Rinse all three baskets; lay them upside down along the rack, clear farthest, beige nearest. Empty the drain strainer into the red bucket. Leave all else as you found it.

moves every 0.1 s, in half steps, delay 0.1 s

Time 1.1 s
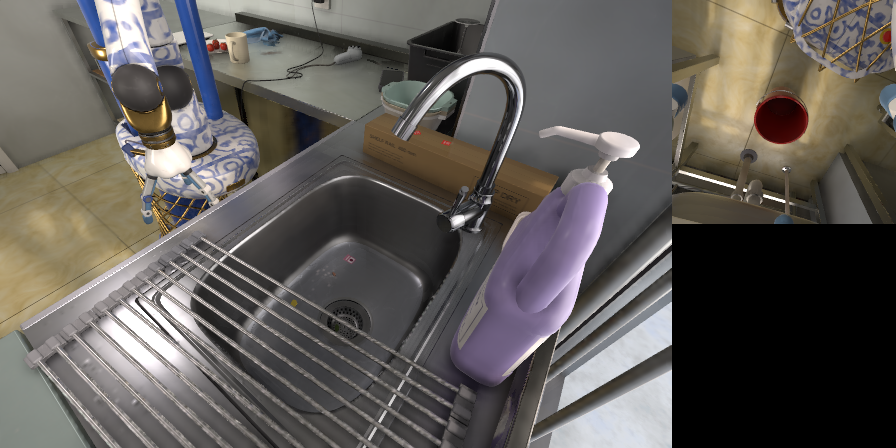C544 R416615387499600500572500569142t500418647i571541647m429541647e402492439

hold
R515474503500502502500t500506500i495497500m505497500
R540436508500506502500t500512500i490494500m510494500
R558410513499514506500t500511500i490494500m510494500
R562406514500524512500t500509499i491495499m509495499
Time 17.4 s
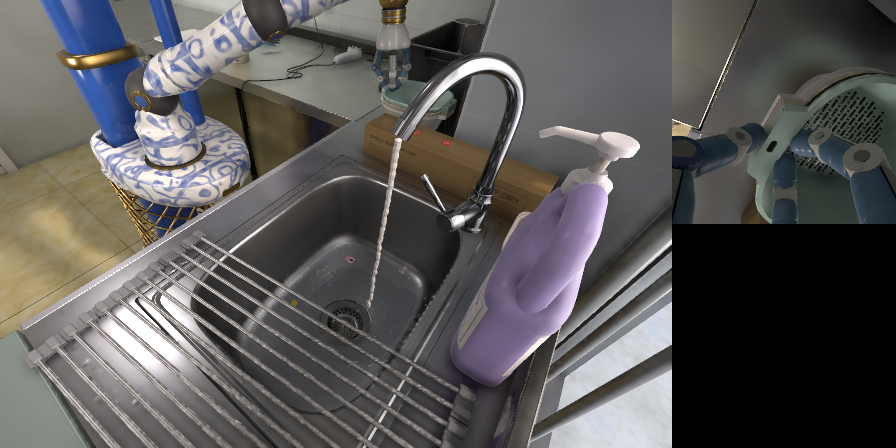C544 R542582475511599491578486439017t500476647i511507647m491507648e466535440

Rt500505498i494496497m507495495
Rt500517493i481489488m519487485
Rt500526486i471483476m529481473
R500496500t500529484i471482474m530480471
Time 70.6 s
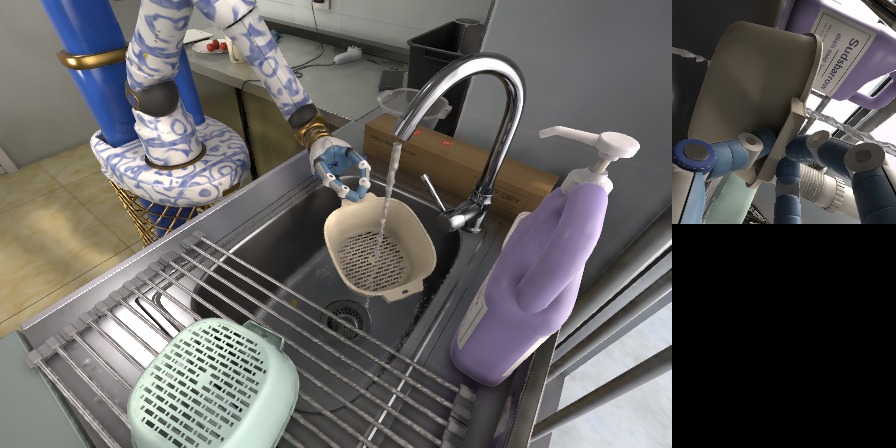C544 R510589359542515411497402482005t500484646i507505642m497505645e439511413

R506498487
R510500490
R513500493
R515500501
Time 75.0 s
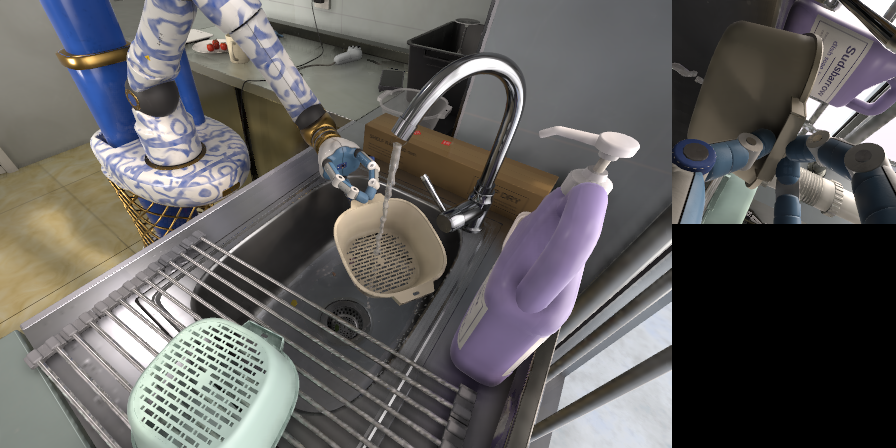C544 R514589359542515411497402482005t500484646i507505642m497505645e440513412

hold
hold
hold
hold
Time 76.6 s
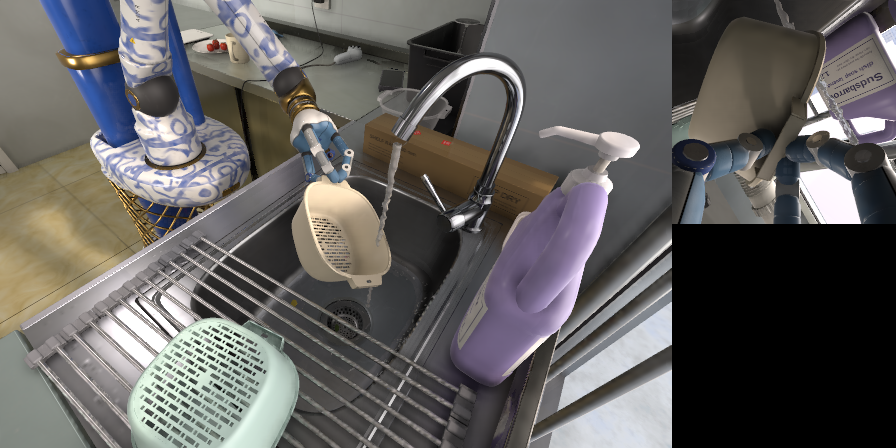C544 R499580361535531411559419495005t500484646i507506642m497505645e424500423

R474478503493494538500
R476478501491494538500
R480480500492494540500
R482480500494494540500
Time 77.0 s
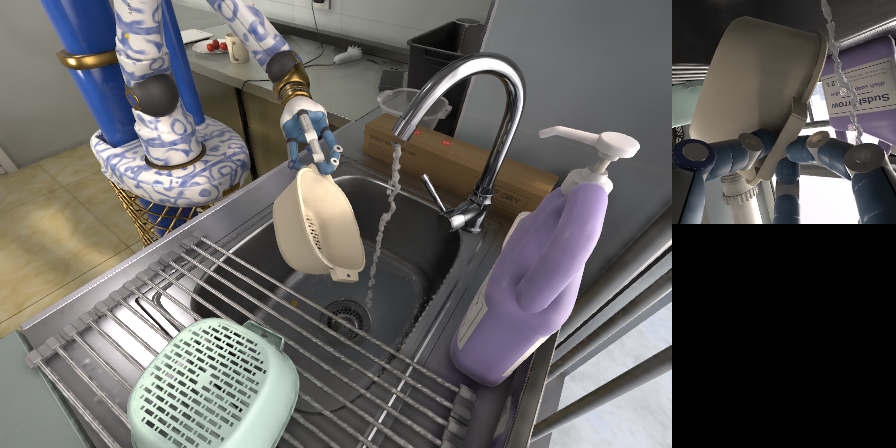C544 R494576362530535411579439502005t500484646i507506642m496505645e418497427

R483478497494494540500
R483478497494494540500
R483480497494494540500
R483480497493492538500
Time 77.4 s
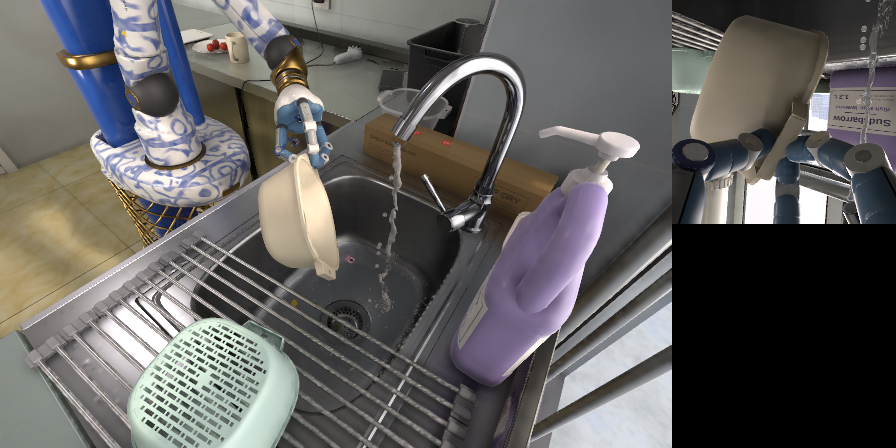C544 R490572362523539411593464508005t500484646i507506642m496505645e414495429

R483482495493492538500
R482484493494494540500
R480486494496494542500
R478486492498496539500
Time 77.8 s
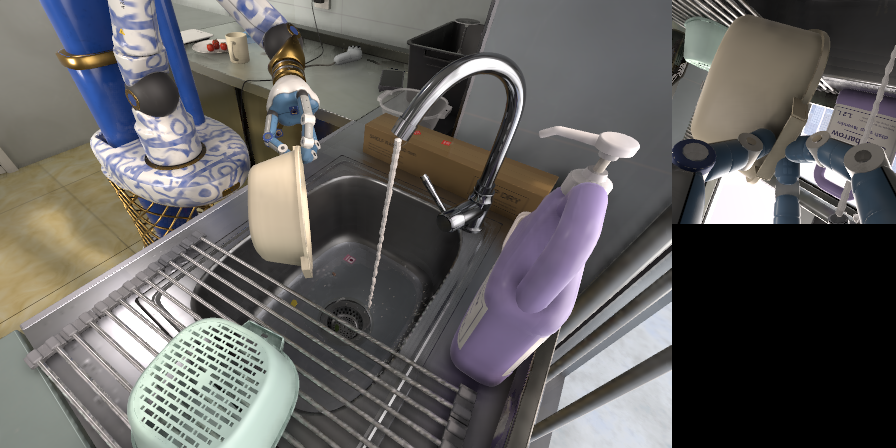C544 R486568360516541410599492514005t500484646i507505642m496505645e412494431

R476488492498496539500
R474492491498496539500
R470494492498496541500
R467496490498498541500
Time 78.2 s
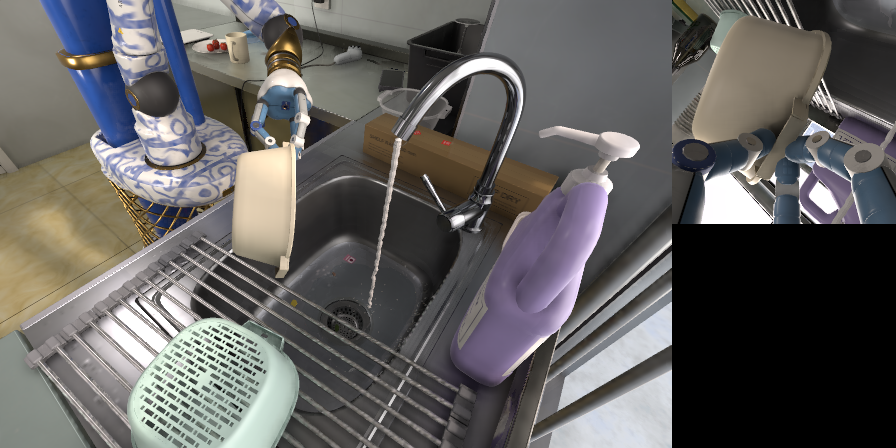C544 R481566359507543410596521518005t500484646i507505642m496505645e410494432

R467498490499500539500
R465500488499500539500
R463502487500500541500
R462506481502500540500
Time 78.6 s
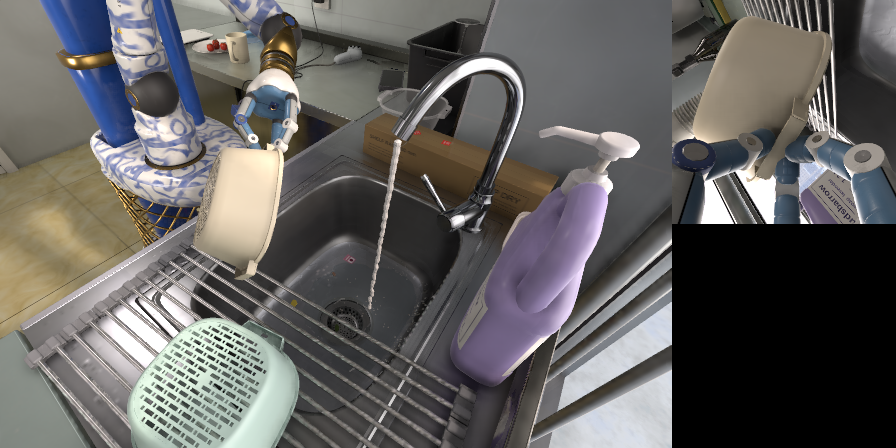C544 R473566357496543410586547519004t500484646i507505642m496505645e410494432

R459510476504500540500
R455514470504502540500
R452518465504504540500
R449522457504504540500
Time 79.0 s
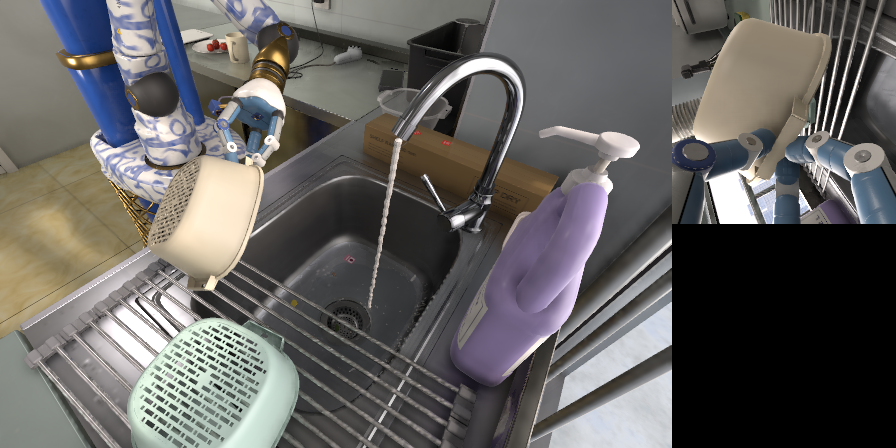C544 R465568352485543411571567520004t500484646i507505642m496505645e411494430

R444526452504504540500
R440532444506506540500m517483486
R439536439508506539500
R438538435508506539500
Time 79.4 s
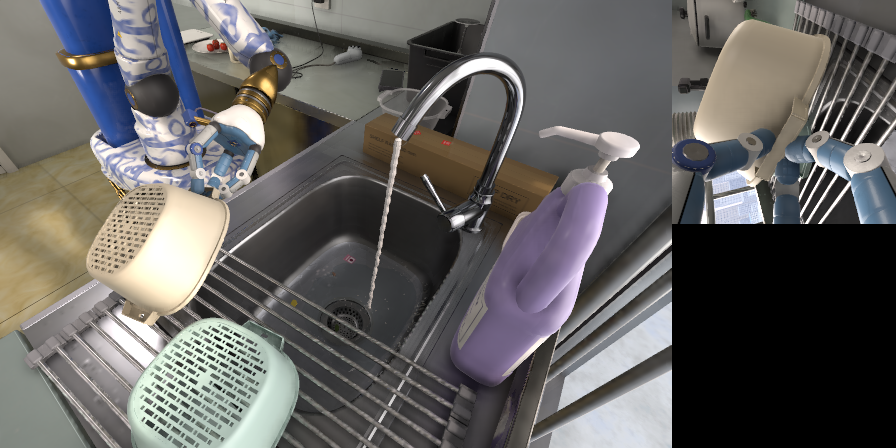C544 R451574341468540414547586522005t500484646i507505642m496505645e415496424

R438540435506506540500
R448544443505506534500
R461546457503504526500
R480546473499502516500
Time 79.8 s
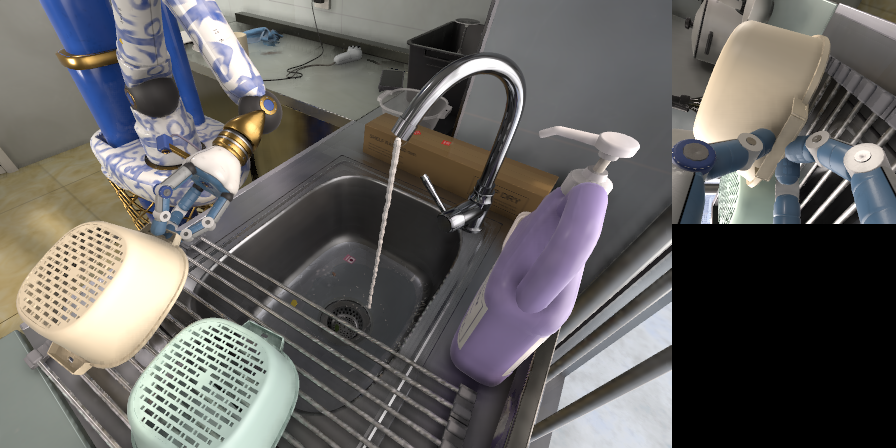C544 R439583328454534418525594525005t500484646i507505642m496505645e421501414

R497546486e529530462
R507540495496500503500
R506528497
R504516499
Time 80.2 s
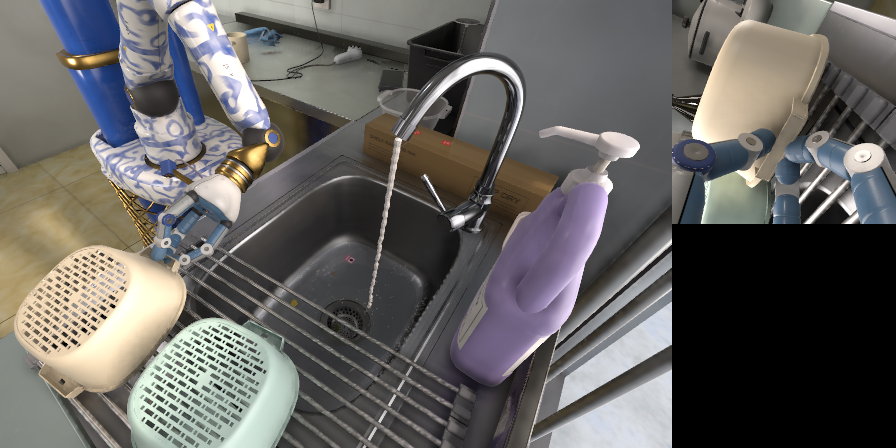C544 R438592325452530418519595523005t500484646i507505642m496505645e427507406

hold
hold
hold
R500506502499500504500t500513493i491494494m509491493
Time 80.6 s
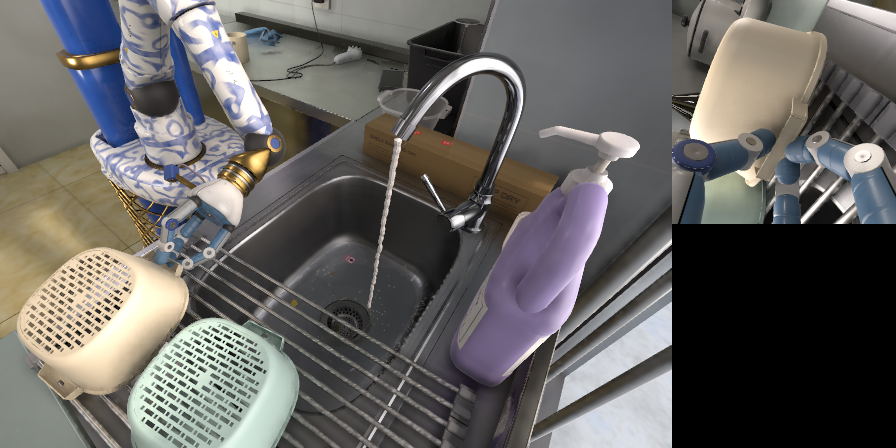C544 R439593325452530417519595523005t500484646i507506642m496505646e429509405

R501512504497498507500t500501500i499500500m501500500
R503516504500498508500t500499500i501500500m499500500
R501516504503498506500t500499500i501500500m499501500
R500514502514500497500t500499499i502500499m498500499
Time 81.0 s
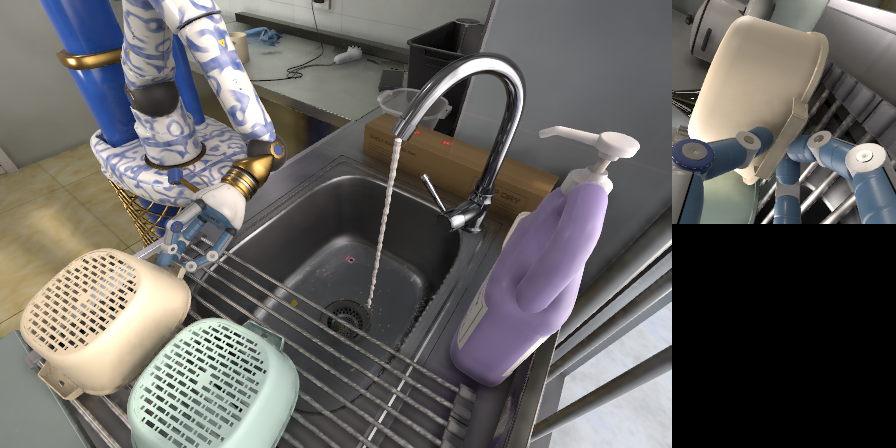C544 R439595326452527417515596523009t500482647i508507643m495507646e431510404

R501510504522500489500t500498499i502501499m498501499
R503504506529500482500t500491499i511505501m488505500
R506498509533500481500t500486500i518509503m480509501
R508494511531498482500t500489501i517508504m483507501
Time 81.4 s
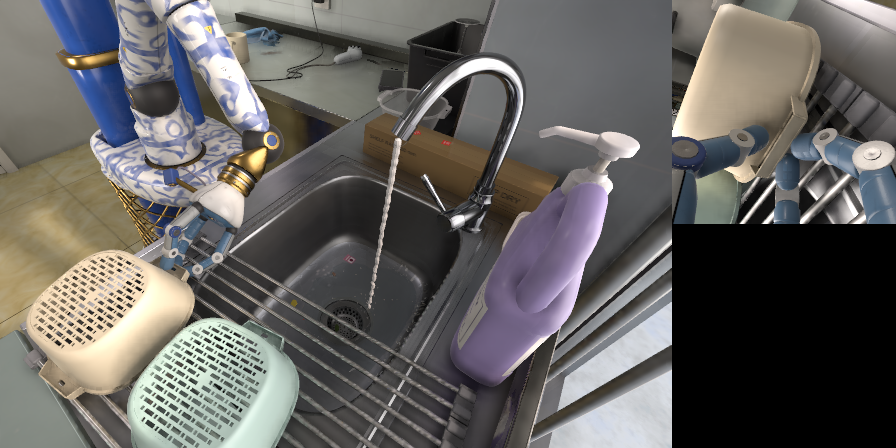C544 R439598327455544423522590538020t500476646i514509643m489509646e427508405

R509492515528498484500t500497501i509504503
R512492520518500488500t500502500i502500501m496501500
R515490524511500494500m499500500
R514486530505500495500i499499500
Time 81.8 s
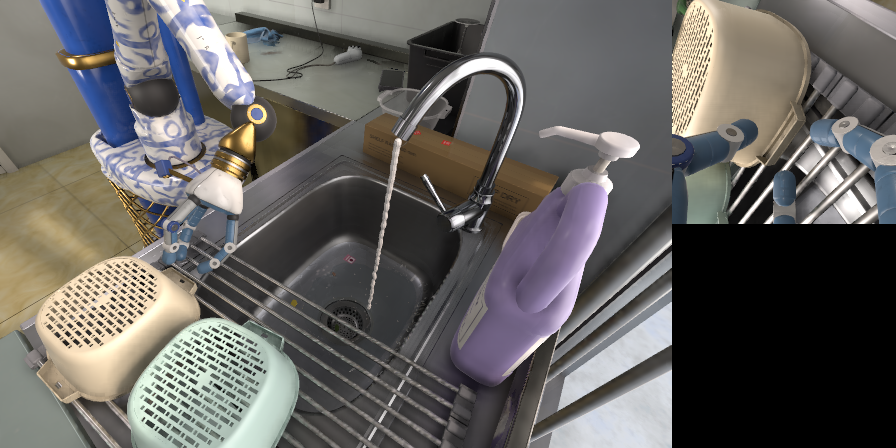C544 R442597331460560431530580552043t500470647i526515646m475515646e420503409

R513476534503502495500
R512462540502502491500
R511448547501502485500
R515438556502504479500
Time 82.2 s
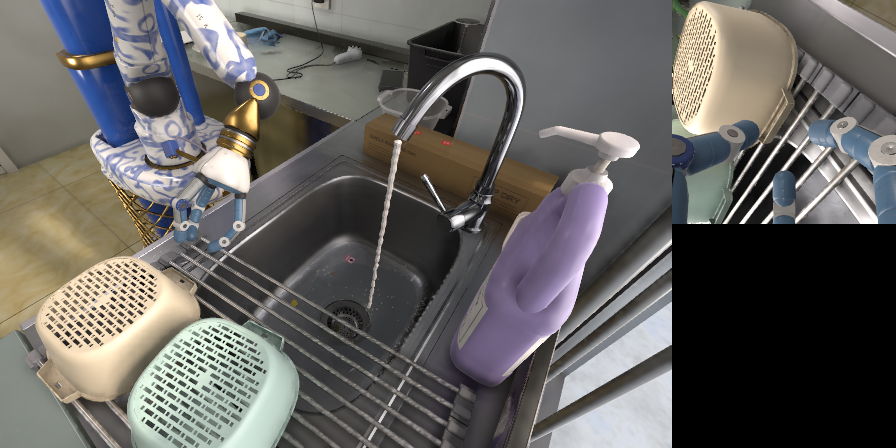C544 R445591338463564432535577553042t500471646i525514646m475515646e417499414

R523440565501506475500
R535452577502506471500
R545462585501508465500
R552470590503510463500
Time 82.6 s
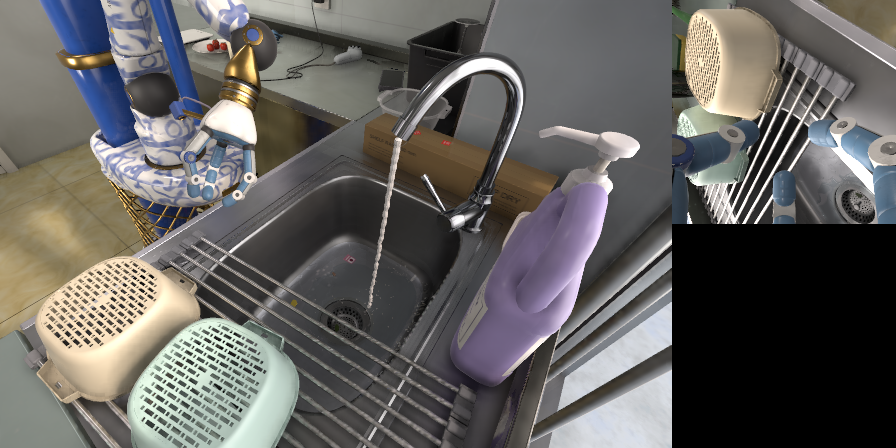C544 R451580353474570434551568552042t500471646i525514646m475515646e408494427

R557474591503510463500
R557474593502508461500
R557474593502508461500
R557474593502510461500
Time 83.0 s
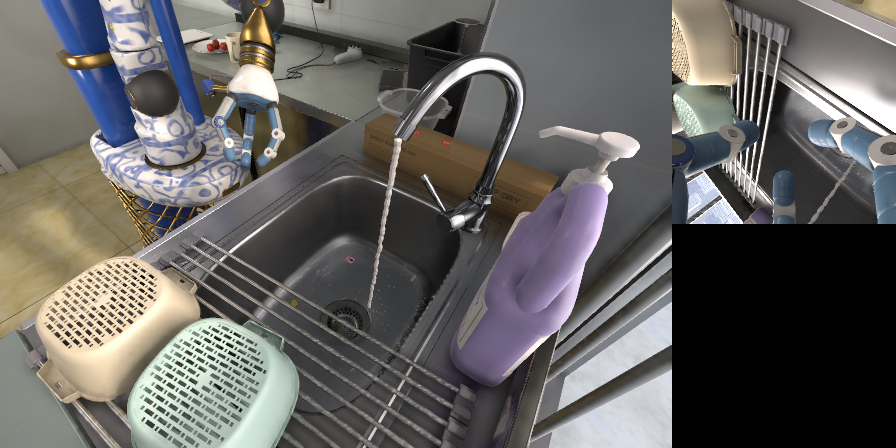C544 R463574372490575435571551549042t500471646i525514646m475515646e401492437

R557476591502510461500
R557478591502510461500
R555482591505510462500
R554484589507512464500
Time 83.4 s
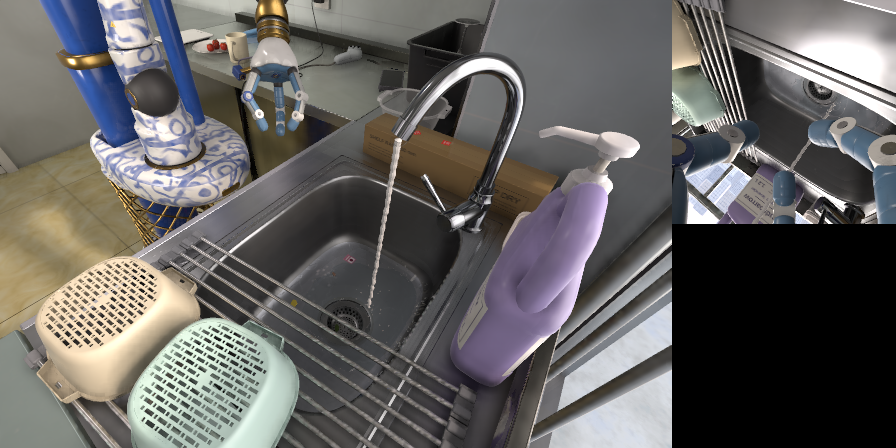C544 R475569391507576436585529543042t500471646i525514646m475515646e396491443

R552486588509512464500
R551490586510514466500
R552494588512514467500
R551498586512514467500
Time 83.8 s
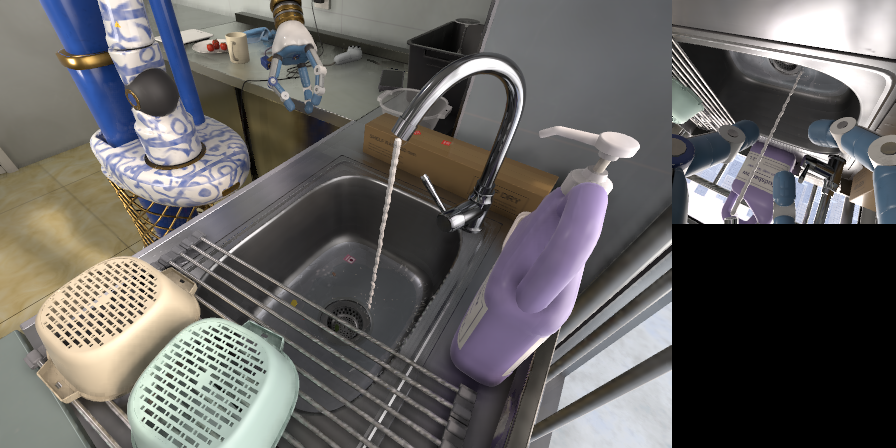C544 R487567410520576438594504535042t500471646i525514646m475515646e397491444

R549500582514514469500
R548502580516516468500
R548504580517516470500
R546508579519516472500
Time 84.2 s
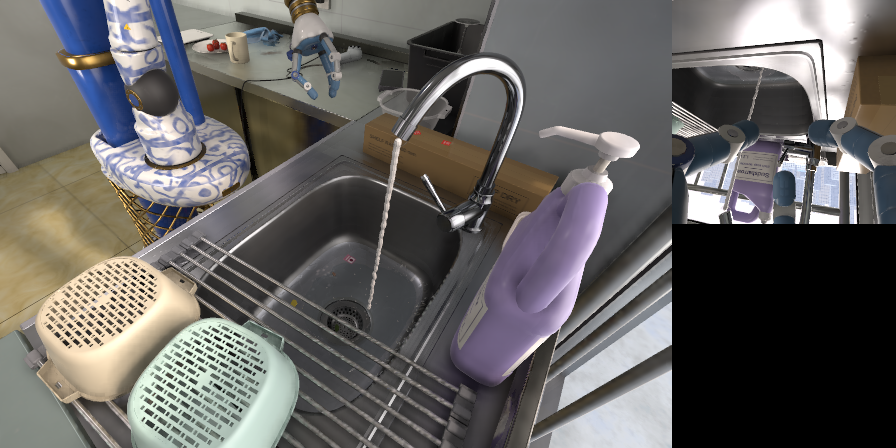C544 R498567427531576443595479523042t500471646i525514646m475515646e403492442

R546510579521518471500
R544512577521518471500
R544514577523518471500
R543516575523518471500e550516496
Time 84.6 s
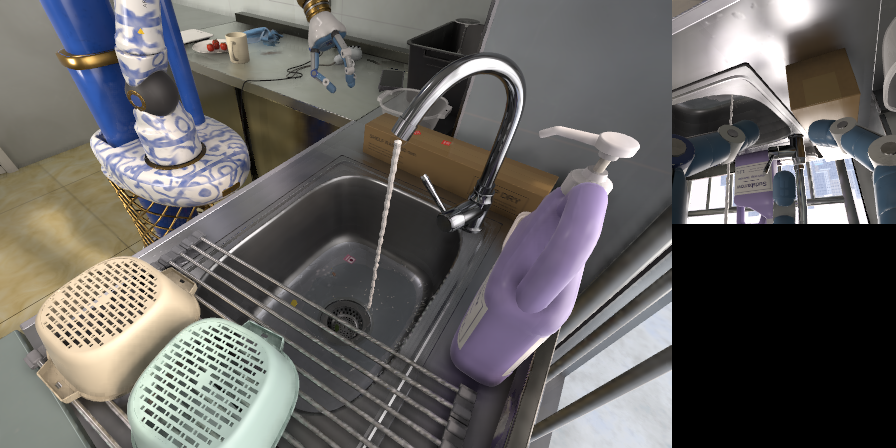C544 R507569443539577449591458507042t500471646i525514646m475515646e413494440

R543516575523516473500
R543516575523516473500
R543516575523518473500
R543518575523518471500
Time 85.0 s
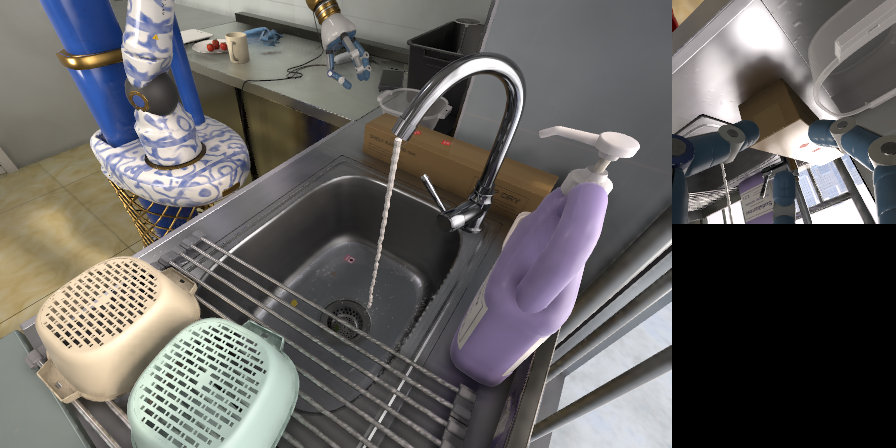C544 R517572460548576456580442487042t500471646i525514646m475515646e424498440

R543516575523518471500
R543516575523518471500
R540514570521516473500
R527510546515508483500
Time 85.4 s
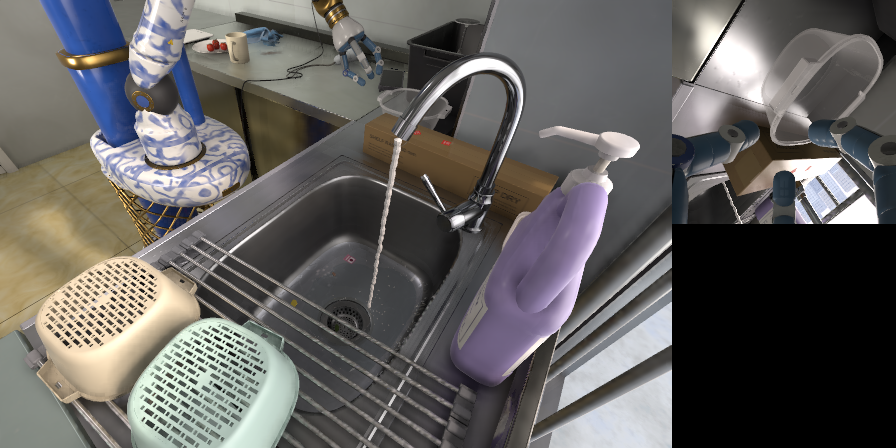C544 R526576476557572460564431466042t500471646i525514646m475515646e435503446

R509502517507502493500
hold
R500498498
R502502498498500498500
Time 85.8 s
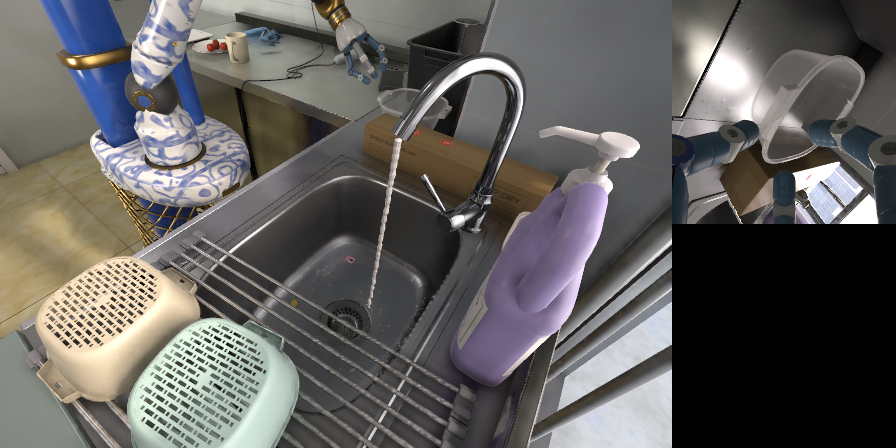C544 R529577480559571462559430461042t500471646i525514646m475515646e438505448

R504510497492500489500
R505520495486500478500
R507526496482500471500e514512520
R507526495482500471500
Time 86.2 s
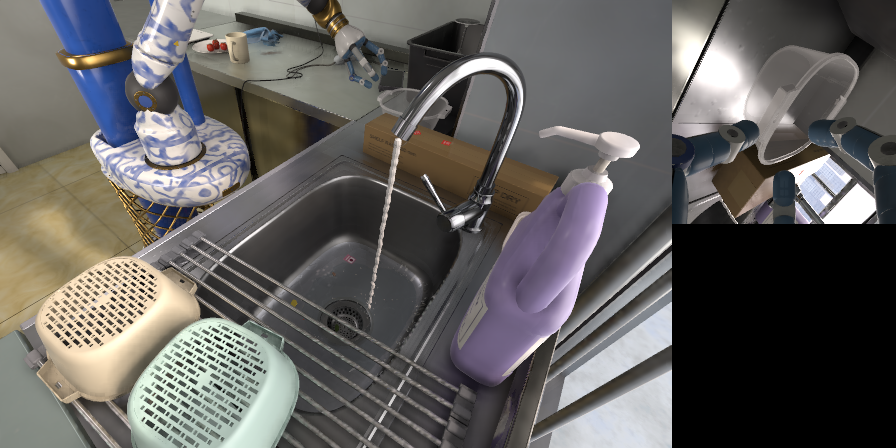C544 R530579479566562457552421467042t500471646i525514646m475515646e438506450

R509526496482500471500
R509524494482500471500
R513524491480500471500
R516522489480500471500
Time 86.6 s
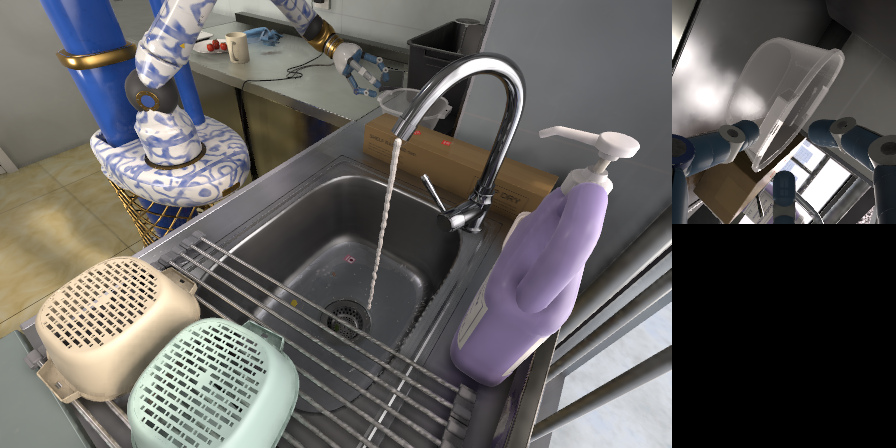C544 R532584478577541451534409478042t500471646i525514646m475515646e443510456

R520520488482500471500
R522518486482500473500
R513510491488500482500
R504504497
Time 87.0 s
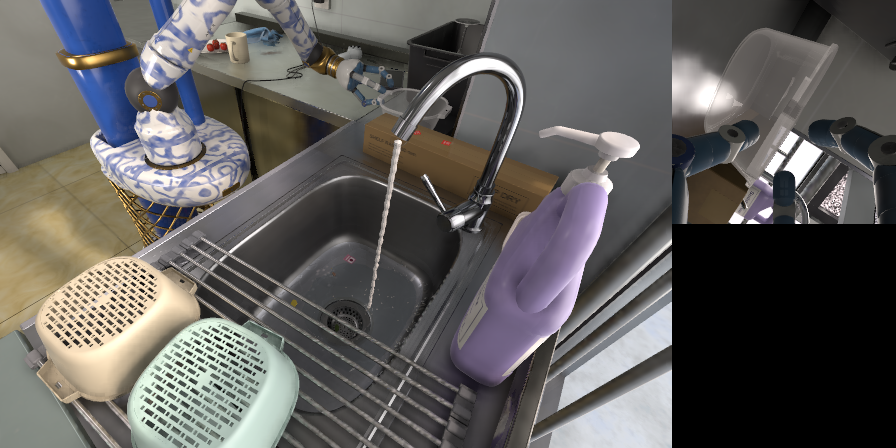C544 R537587475583519447516402490042t500471646i525514646m475515646e449517461

hold
hold
hold
hold
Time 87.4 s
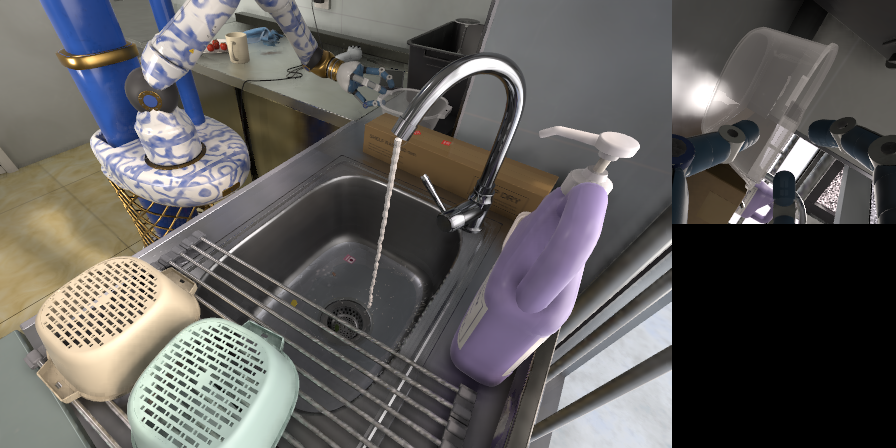C544 R537588475583517447515402491042t500471646i525514646m475515646e450519462

hold
R500498498
hold
hold
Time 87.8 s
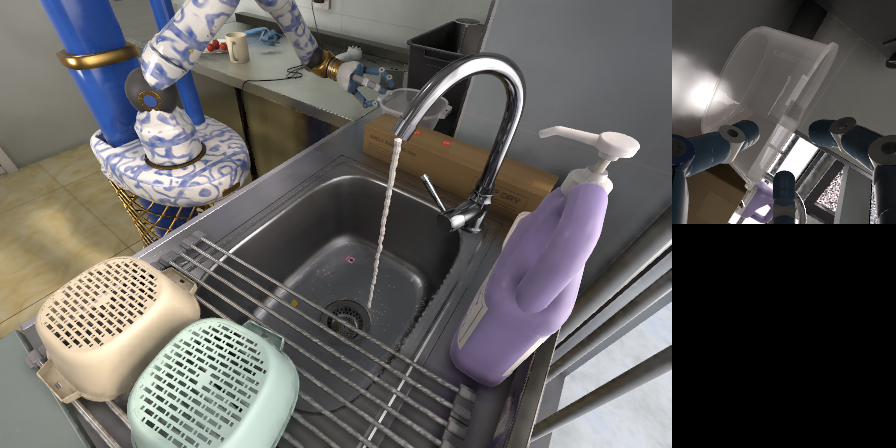C544 R537587475583517447515402491042t500471646i525514646m475515646e450519462

hold
R498502502t500504500i496498500m504497500
R498504502
Rt500504500i496498500
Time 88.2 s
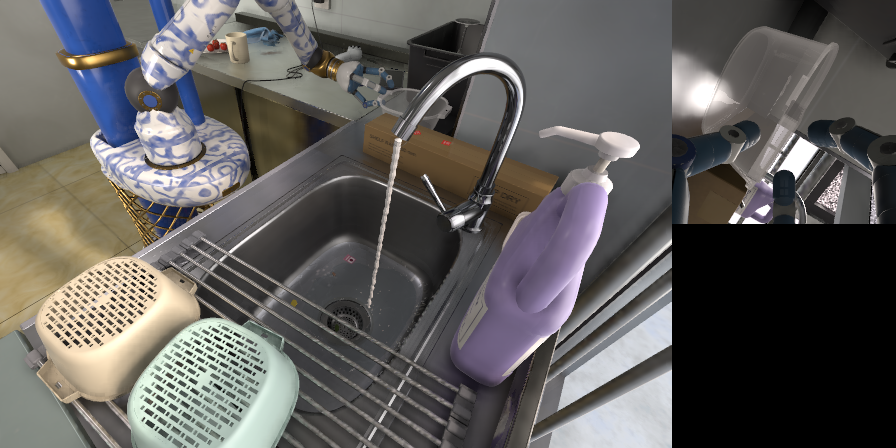C544 R537588475583517447515402491041t500472646i525514646m476514646e450519462

Rt500504500i496498500m504498500
Rt500504500i496498500m504498500
Rt500504500i496498500m504498500
Rt500504500i496498500m504498500
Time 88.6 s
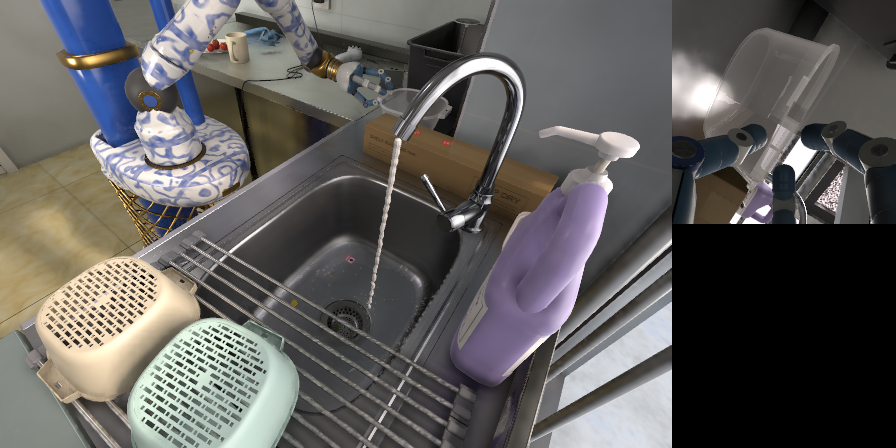C544 R536588475583517447515402491028t500478646i519511647m481511647e450519463

Rt500504500i496497500m504498500
Rt500504500i496497500m504498500
Rt500504500i496497500m504497500
Rt500504500i496498500m504497500
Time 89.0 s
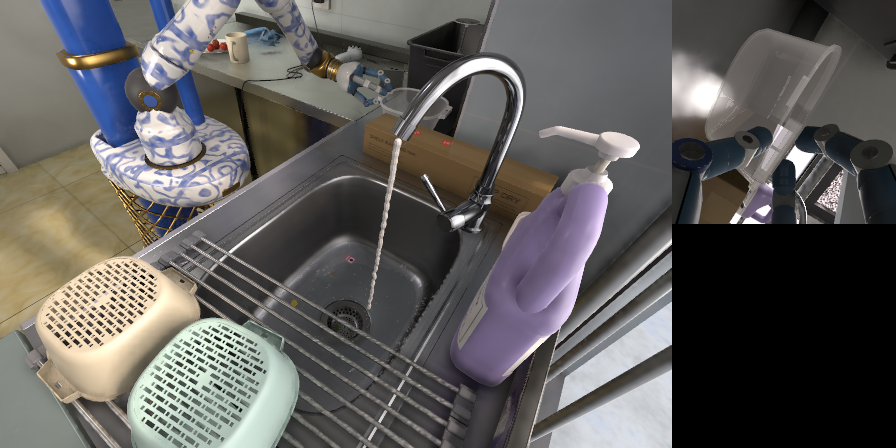C544 R536588475583517447515402491019t500482646i515508647m485509647e450519463

R500498500t500499500i495497500m505497500
R500494500i495497500m505497500
R500486500500500498500i495497499m506497499
R498476500496500493500i495497499m506497499
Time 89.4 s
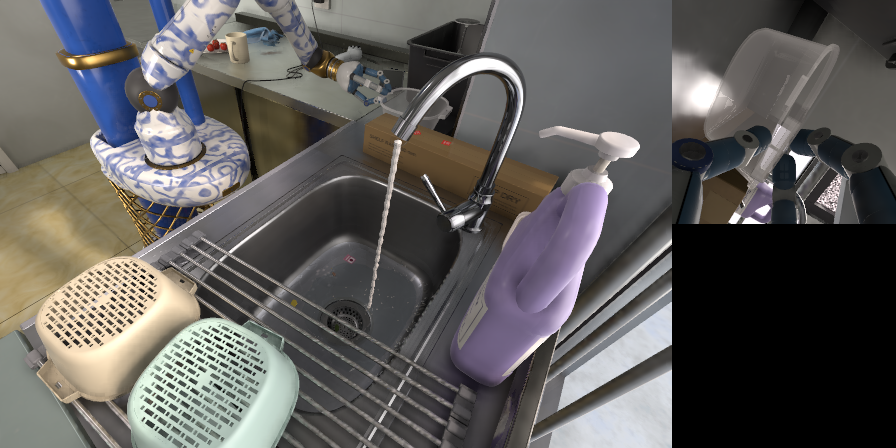C544 R537587475583517447515402491013t500481647i510506647m489506647e450519462

R498466500491500487500i495497499m505496499
R498454500489500484500i500499500m505496500
R496438499491500483500t500510496i491494494m509494494
R492420500491500487500t500518491i481489486m519489485
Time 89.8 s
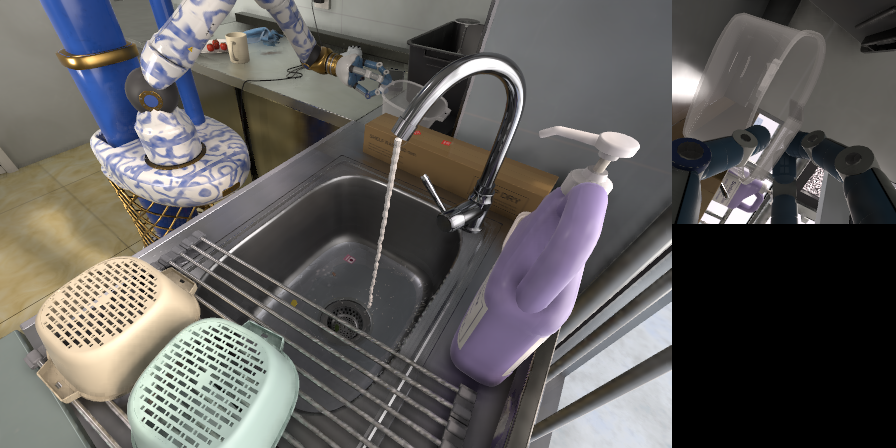C544 R536579475584507446506400496009t500480647i508505647m493504648e449517463

R490410500494500489500t500524487i474485478m526484476
R492438500m524485478
R498476500
Rm524485479
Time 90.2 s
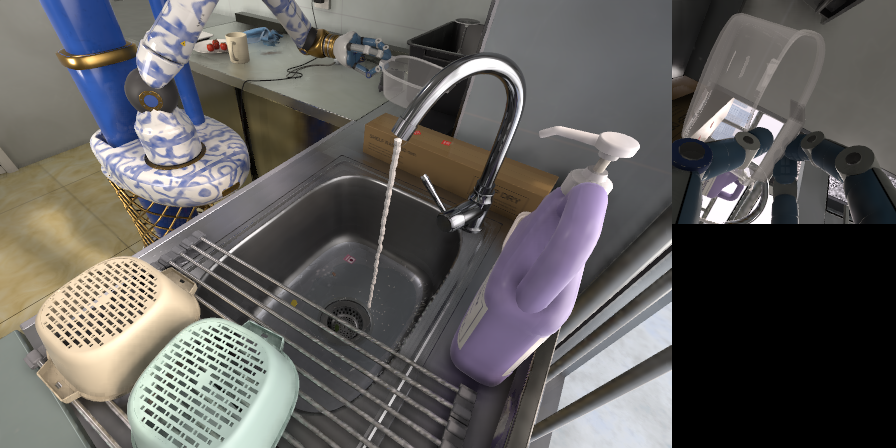C544 R535565475584500446500400500004t500482646i506504645m495504646e442511462

R500500500
R495496493498502498500
R473486467497504496500
R451476436497508494500
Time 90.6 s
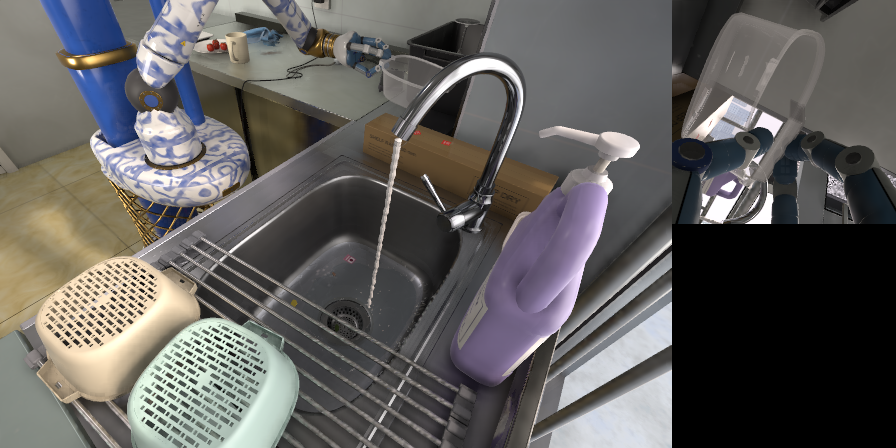C544 R534564474584499446500400500004t500482646i506504645m495504646e442511462

R439468418499510494500
R439470416499510494500
R442472414499512496500
R448478410502516498500
